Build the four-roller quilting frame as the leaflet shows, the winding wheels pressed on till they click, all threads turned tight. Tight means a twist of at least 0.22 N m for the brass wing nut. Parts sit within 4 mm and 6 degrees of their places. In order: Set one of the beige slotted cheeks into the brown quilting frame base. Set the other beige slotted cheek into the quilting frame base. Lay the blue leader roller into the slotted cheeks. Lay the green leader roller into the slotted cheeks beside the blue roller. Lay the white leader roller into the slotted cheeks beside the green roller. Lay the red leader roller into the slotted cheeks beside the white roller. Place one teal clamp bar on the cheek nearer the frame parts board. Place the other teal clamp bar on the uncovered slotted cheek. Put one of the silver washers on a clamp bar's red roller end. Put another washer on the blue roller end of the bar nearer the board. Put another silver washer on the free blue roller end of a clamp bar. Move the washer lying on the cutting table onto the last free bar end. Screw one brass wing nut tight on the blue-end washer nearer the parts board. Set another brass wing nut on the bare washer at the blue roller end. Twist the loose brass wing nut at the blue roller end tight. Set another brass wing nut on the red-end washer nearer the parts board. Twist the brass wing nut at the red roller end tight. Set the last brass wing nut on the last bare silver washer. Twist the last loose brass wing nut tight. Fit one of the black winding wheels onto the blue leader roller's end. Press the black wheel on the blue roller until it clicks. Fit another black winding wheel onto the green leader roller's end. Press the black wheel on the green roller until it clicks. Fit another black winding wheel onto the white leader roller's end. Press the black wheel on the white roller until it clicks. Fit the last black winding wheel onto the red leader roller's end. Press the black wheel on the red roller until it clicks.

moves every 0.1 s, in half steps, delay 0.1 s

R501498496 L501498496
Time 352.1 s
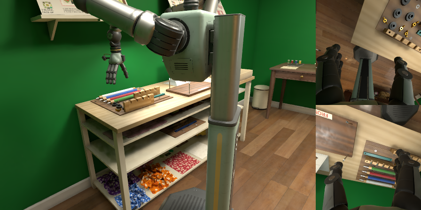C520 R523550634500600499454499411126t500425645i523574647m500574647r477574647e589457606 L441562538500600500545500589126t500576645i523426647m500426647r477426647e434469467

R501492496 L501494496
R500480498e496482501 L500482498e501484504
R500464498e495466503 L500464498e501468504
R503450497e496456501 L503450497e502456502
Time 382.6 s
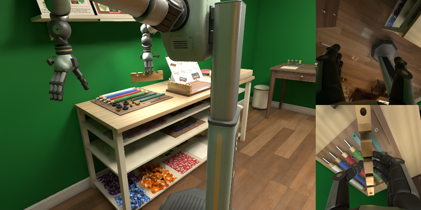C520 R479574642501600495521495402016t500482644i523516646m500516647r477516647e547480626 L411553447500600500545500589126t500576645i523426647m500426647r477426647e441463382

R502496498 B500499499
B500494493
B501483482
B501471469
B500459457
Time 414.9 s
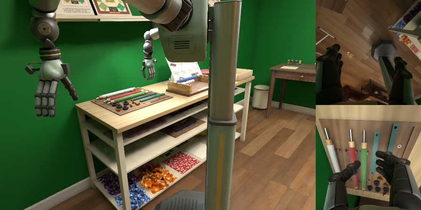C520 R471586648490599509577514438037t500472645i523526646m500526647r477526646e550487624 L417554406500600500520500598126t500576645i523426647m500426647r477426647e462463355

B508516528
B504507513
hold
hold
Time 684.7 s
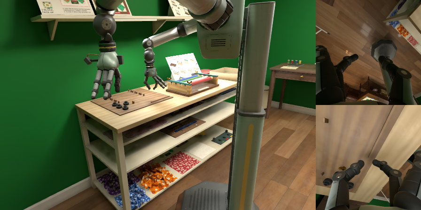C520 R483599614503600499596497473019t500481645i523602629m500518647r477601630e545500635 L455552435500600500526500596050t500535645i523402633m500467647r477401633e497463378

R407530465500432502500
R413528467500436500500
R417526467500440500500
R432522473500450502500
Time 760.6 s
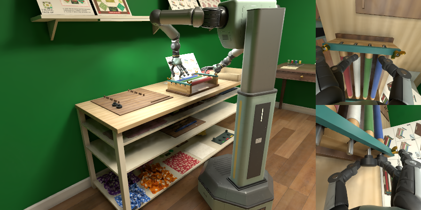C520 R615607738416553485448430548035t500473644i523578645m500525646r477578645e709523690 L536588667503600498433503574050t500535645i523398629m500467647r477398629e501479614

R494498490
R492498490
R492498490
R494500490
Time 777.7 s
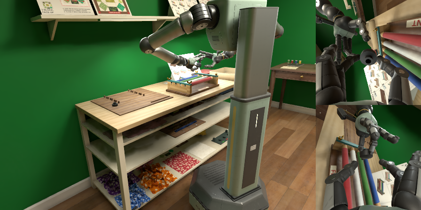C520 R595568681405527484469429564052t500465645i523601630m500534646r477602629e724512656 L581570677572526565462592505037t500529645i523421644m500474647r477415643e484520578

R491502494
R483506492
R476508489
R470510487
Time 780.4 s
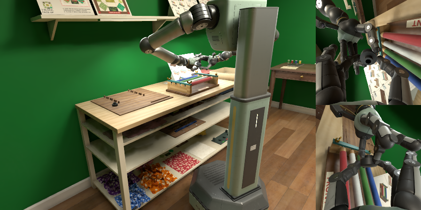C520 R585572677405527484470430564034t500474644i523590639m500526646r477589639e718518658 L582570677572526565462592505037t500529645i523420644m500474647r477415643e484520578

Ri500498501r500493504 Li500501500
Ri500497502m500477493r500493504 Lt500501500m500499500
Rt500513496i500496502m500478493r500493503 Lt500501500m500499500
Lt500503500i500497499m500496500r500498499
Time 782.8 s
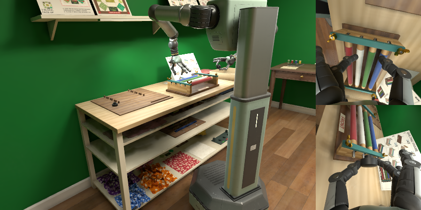C520 R639587725412546488456429554034t500474644i523579645m500526646r477578645e717507664 L538584667512599499428509569050t500535645i523398629m500467647r477399631e498472610

R471554494506500493500 L489514494499512514500e522516521
R479534495 L497510495499504506500e510512510
R488520497 L499506496e508508508
R494508501
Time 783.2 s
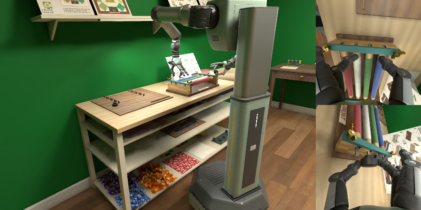C520 R634598725414549489453429553034t500474644i523579645m500526646r477578645e711513666 L536587667503600497433504574050t500535645i523398629m500467647r477399631e503474614

hold
R498498498500500498500
hold
hold
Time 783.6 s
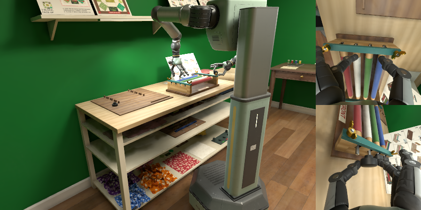C520 R634599726414550489452429552034t500474644i523579645m500526646r477578645e709514667 L536587667502600497433504574050t500535645i523398629m500467647r477399631e503474614

R496502501
R490508506
R485516511500498500500
R482522515500496498500
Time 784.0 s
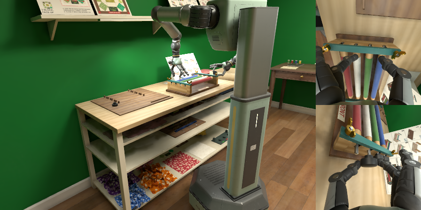C520 R632601727414550489452429552034t500474644i523579645m500526646r477578645e707515668 L536587667502600497433503574050t500535645i523398629m500467647r477399631e503474614

R478526518500496498500
R476526517500496498500
R479520512
R483514504502498498500
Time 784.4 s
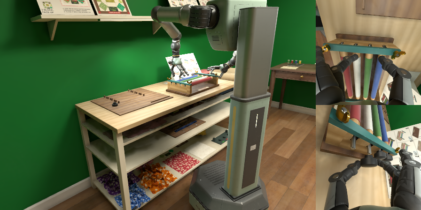C520 R628606731415550486450430551034t500474644i523579645m500526646r477578645e695519672 L536588667502600497433504574050t500535645i523398629m500467647r477399631e503474614

R490506498 L501498496
R493500494500500498500
hold
hold
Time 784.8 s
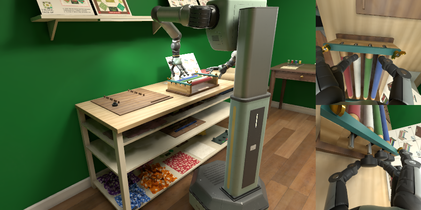C520 R626608732415551485449430550034t500474644i523579645m500526646r477578645e691521673 L536587667502600497433503574050t500535645i523398629m500467647r477399631e503474615

R498496498
hold
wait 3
R499496494
hold
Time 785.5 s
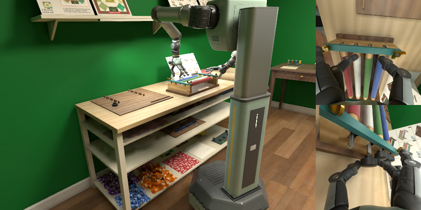C520 R626608732416552485449430550034t500474644i523579645m500526646r477578645e691520673 L536588667502600497433504574050t500535645i523398629m500467647r477399631e503474615

R499496496
hold
hold
R497496493
R494496490
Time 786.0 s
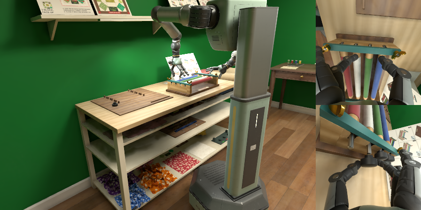C520 R626608732416552485449430550034t500474644i523579645m500526646r477578645e691520673 L536588667502600497433504574050t500535645i523398629m500467647r477399631e503474615

R492496490
R492498490
R490498490
R490498490
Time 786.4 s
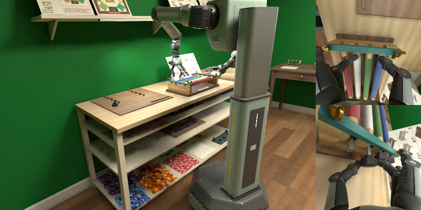C520 R624608730416552485449430550034t500474644i523579645m500526646r477578645e693520673 L536587667502600497433504574050t500535645i523398629m500467647r477399631e503474615

R492496488
R492496488
R492498490
R490498490
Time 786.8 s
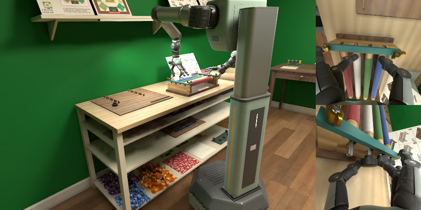C520 R623608729416552485449430550034t500474644i523579645m500526646r477578645e694520672 L536588667502600497433504574050t500535645i523398629m500467647r477399631e503474615

R490496490
R492496490
R492498490
R495498493
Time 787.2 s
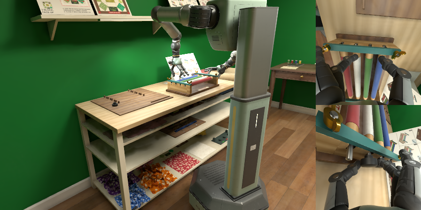C520 R621608727416552485449430550034t500474644i523579645m500526646r477578645e695520672 L536588667502600497433504574050t500535645i523398629m500467647r477399631e503474615

hold
R499498496
hold
hold
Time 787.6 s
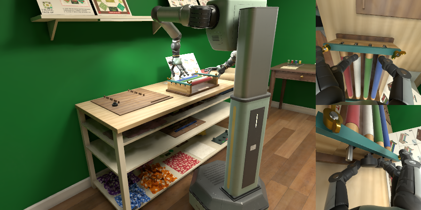C520 R621608727415551485449430550034t500474644i523579645m500526646r477578645e695520672 L536588667502600497433504574050t500535645i523398629m500467647r477399631e503474615

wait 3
Rt500507498m500488497 L498504498
Rt500499500m500499500 L498512498
Rm500501500 L499522496500500498500
Rt500499500 L498526498
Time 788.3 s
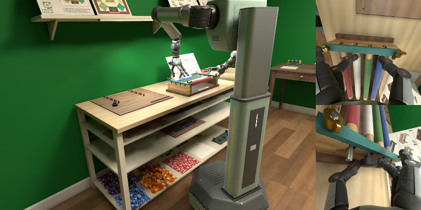C520 R621608727416551485449430550035t500474644i523579645m500527646r477578645e695520672 L536589667502600497433504574050t500535645i523398629m500467647r477399631e503475615

Rt500499500m500500499 L499528496
Rt500499500m500501500 L499524496
Rt500494500i500502499m500504500r500502499 L500518498
R500496498t500492500i500512493m500507500r500513493 L500514498
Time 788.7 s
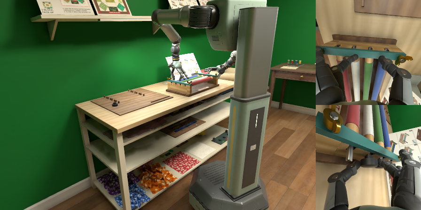C520 R621608727416551485449430550039t500472644i523579645m500528646r477578645e695520672 L536595667503600497433504574050t500535645i523398629m500467647r477399631e504479615

R509496506i500514492m500505500r500516491 L500508498
R517496516i500514492r500516491 L501510496
R513486525i500513491r500513491 L501508496498500498500
R506476530i500510492r500509493 L501508496
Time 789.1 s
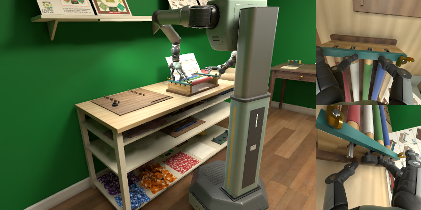C520 R623608729415551485449430550051t500465644i523592638m500534646r477592638e693520672 L536596667502600498432503574049t500534644i523398629m500467647r477399631e504480616

R489468522i500506495r500504496
R475466513r500504496 Lt500502501
R470476496i500504496
R474488486
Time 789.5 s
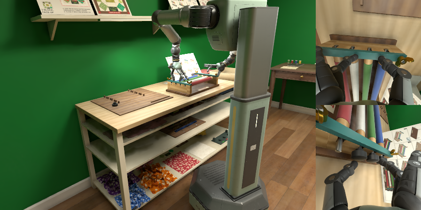C520 R621602734416552485449430550052t500464644i523600632m500534646r477600632e690518675 L535596667502600499432503574049t500533644i523398629m500467647r477399631e504480616

R476496478t500501501i500502498 Lt500503502
R472496478t500502501
R474496478t500503501i500502498 Lt500503502
Ri500504496
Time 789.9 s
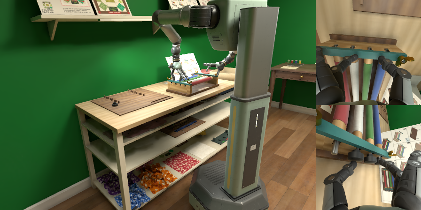C520 R620601734416553487448430549054t500462645i523599632m500534646r477602629e693516674 L536596667502600498432503573049t500534645i523398629m500467647r477399631e504480616

Rt500504501 Lt500504501
Rt500504501i500504496
Rt500505500 L499508494
R481498486494500507500t500505500 L499502494497498497500
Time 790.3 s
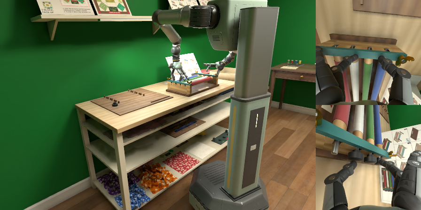C520 R620601734417554487447430548054t500462645i523599632m500534646r477602629e693516674 L536596667502600499432502573049t500534645i523398629m500467647r477399631e504480616

R487496493492502508500t500505500 L497492493498494498500t500504501
R503482505492502510500t500505500 L486474489498488498500
R518462512493502513500t500506500 L473456482498482498500t500501500
R523438507494504511500t500504500 L452458469500478500500t500498499
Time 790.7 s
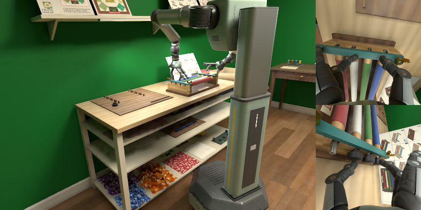C520 R620599735415550484450430550051t500465645i523599633m500534646r477602629e691516675 L534592666503600498427504569052t500537646i523398629m500467647r477399631e502478614

R516422491492504510500t500499500 L428468454500478500500e450480448
R496418462494504511500t500497500 L408482443500478500500e444484437
R477426436494502509500 L395494438500478500500e437502423
R465442415494502509500 L392502433500478500500e438520417
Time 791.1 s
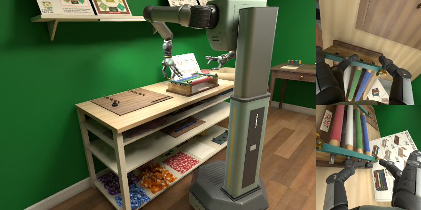C520 R622583731411542485457429555050t500466645i523599633m500534646r477602629e701511672 L517587656503600499417503556050t500535645i523398629m500467647r477399631e491473602

R456460402494502509500 L391506435500476500500
R454474394496500509500 L391512435500472500500e454526418
R453482389496500509500e545502461 L391518435500470502500e460532420
R453484389494502511500e536500467 L391522435500470502500e471526428
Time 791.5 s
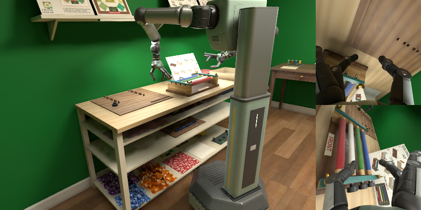C520 R613575710408537484461429558051t500465645i523599633m500534646r477602629e718511662 L494589642504600500408504539050t500535645i523398629m500467647r477399631e478477583

R453484389494502511500 L391524435500468502500e477516436
R456486394494502509500 L393524436500468502500e481524438
R458486403494500509500 L393522436500468502500e484530441
R469490428496500507500 L395522436500470500500
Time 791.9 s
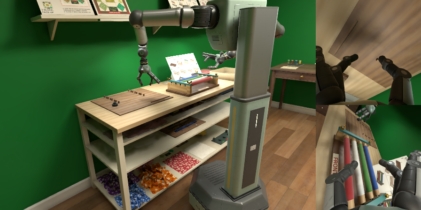C520 R603572687406530484467429562051t500465645i523599633m500534646r477602629e725511654 L471594629503600500401503516050t500535645i523398629m500467647r477399631e473483567

R480494451 L391522435500468500500
R491496476500500502500 L394522440500468502500
L397522438500468502500
L393522436500468502500
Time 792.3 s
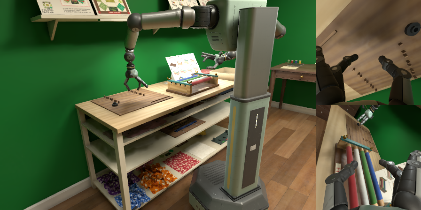C520 R599571678405527484469429563051t500465645i523599633m500534646r477602629e727512653 L447599615503600500400503492050t500535645i523398629m500467647r477399631e471487558

L397520438500470502500
R502498498 L402520442500472502500
L412518446500474502500
L431512458500478502500
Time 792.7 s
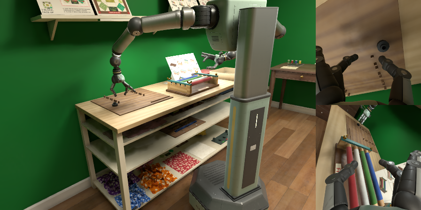C520 R599571678405527484469429563051t500465645i523599633m500534646r477602629e727512653 L425604602503600501405503470050t500535645i523398629m500467647r477399631e471493558

L455508472499486504500
L481508486500494502500
L497508495
hold
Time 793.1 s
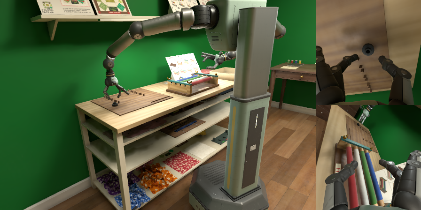C520 R599571678405527484469429563051t500465645i523599633m500534646r477602629e727512653 L416607597503600501408503461050t500535645i523398629m500467647r477399631e473498563

hold
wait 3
R502500500
R504502501 L504496499
hold
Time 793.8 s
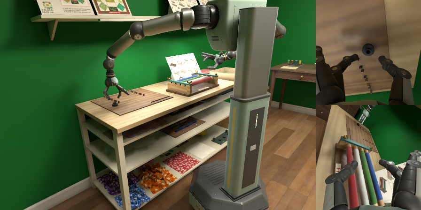C520 R599571678405527484469429563051t500465645i523599633m500534646r477602629e727512653 L416607597502600501408502461050t500535645i523398629m500467647r477399631e473498563

hold
hold
L502504500500508500500
L502510500502518500500
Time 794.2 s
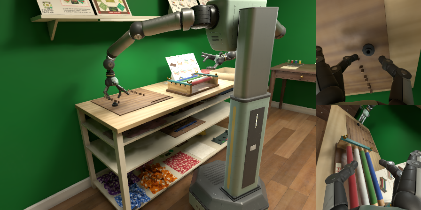C520 R599571679405527484469429563051t500465645i523599633m500534646r477602629e726512653 L417607597502600501408502462050t500535645i523398629m500467647r477399631e473498563

L502520498502528500500
L503530497500530500500
L502534498500520502500
L502532500502510502500
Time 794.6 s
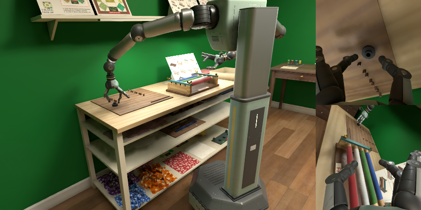C520 R599571679405527484469429563051t500465645i523599633m500534646r477602629e726512653 L417613597502600501402502481050t500535645i523398629m500467647r477399631e474501565

L502526498
L502516498
R502498498 L502506498500500500500
hold
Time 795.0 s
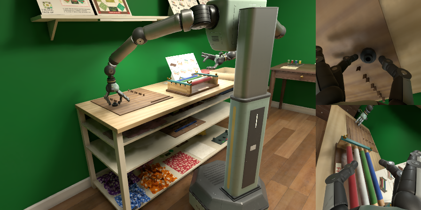C520 R599571679405527484469429563051t500465645i523599633m500534646r477602629e727512653 L416618597502600501401502483050t500535645i523398629m500467647r477399631e475506568

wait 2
L502498498
L502504498
L502508498
L502508498
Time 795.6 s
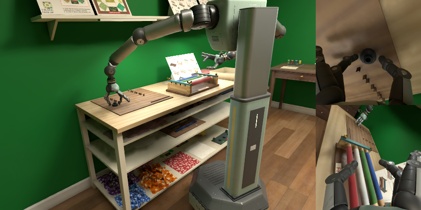C520 R599571679405527484469429563051t500465645i523599633m500534646r477602629e727512653 L416619597502600501401502483050t500535645i523398629m500467647r477399631e476507569

L503508497
L502498498
hold
hold
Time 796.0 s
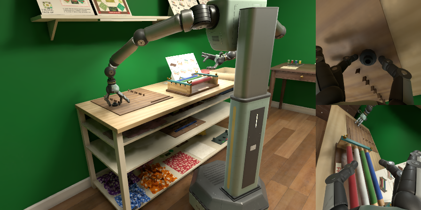C520 R599571679405527484469429563051t500465645i523599633m500534646r477602629e727512653 L416620598501600501401501483050t500535645i523398629m500467647r477399631e476508569

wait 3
Lm500501500r500498498
L503498497t500497501m500504500
Lt500496500m500505500
Lt500495500m500505500
